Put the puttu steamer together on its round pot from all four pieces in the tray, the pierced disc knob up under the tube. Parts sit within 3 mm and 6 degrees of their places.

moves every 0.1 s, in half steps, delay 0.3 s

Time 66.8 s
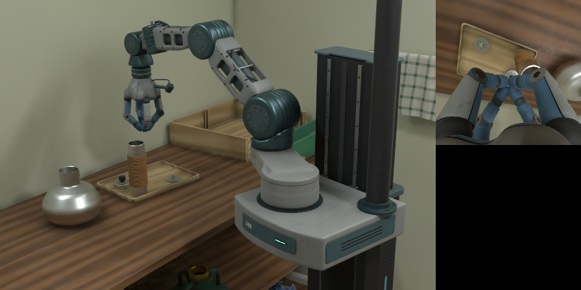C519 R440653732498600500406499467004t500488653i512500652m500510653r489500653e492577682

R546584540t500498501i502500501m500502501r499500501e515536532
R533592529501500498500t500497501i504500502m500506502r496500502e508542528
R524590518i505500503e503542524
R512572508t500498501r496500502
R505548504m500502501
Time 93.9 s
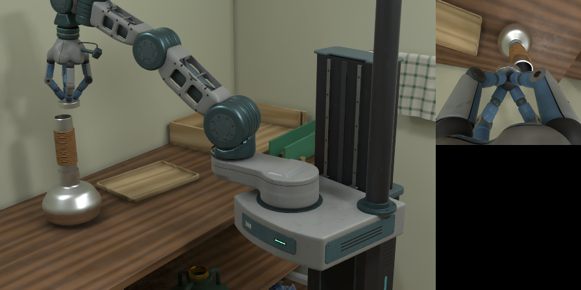C519 R392613687489599506405491469016t500482656i517500657m500517656r483500657e459577654

hold
hold
hold
R502504501i485500492m501489495
R501508498
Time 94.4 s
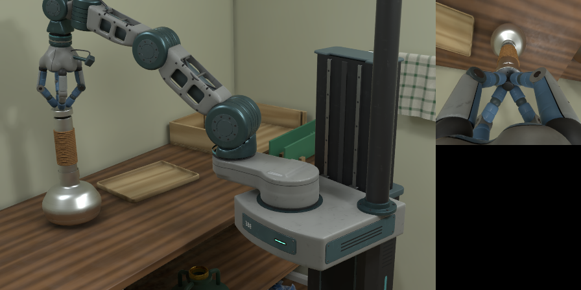C519 R389617682489599506405491469016t500482656i517500657m500517656r483500657e459576653

R503510499
R500508500
R500508500
R501510498
R501510498
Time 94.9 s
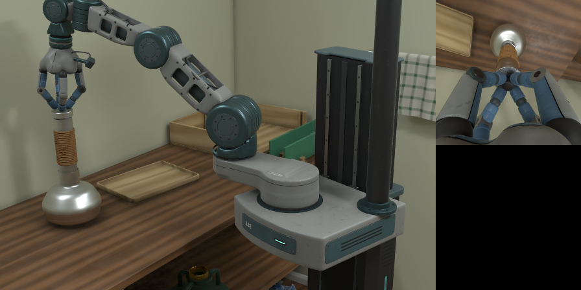C519 R389618682489599506405491469016t500482656i517500657m500517656r483500657e460576653

R502508501
R500508500
R501510498
hold
R502502501
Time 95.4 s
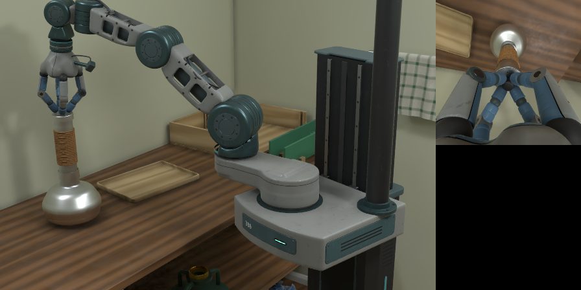C519 R389621682489599506405491469016t500482656i517500657m500517656r483500657e461576655

hold
hold
Rt500505498i492500496m501494497r507500497
Rt500501500i499500500m500499500r501500500
Rt500498500i502500500m500502500r498500500
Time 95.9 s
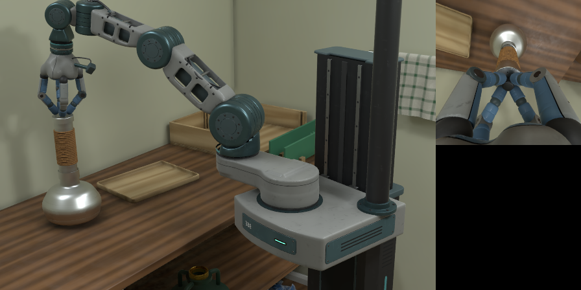C519 R389622681489599506405491468016t500482656i517500657m500517656r483500657e461576656

Rt500496500i504500500m500504500r496500500
Rt500496499i504500499m500504499r496500499
Ri503500500m500503500
Rt500499500m500502500r498500500
Rt500499500i502500500m500502500r498500500
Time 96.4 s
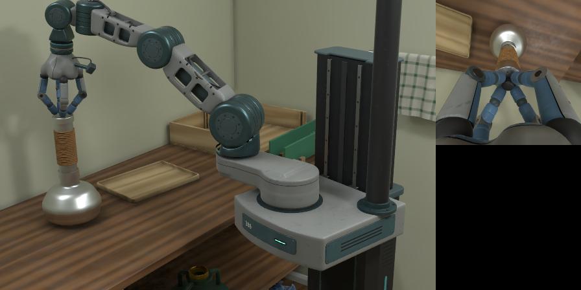C519 R389622681489599506405491469021t500479657i520500657m500519657r480500657e461576656

R500490500
R504466499t500499500i502500500
R521448488t500499501m500502501r499500501
R553448471i501500501r499500501
R581458463t500499501i501500501m500502501r499500501
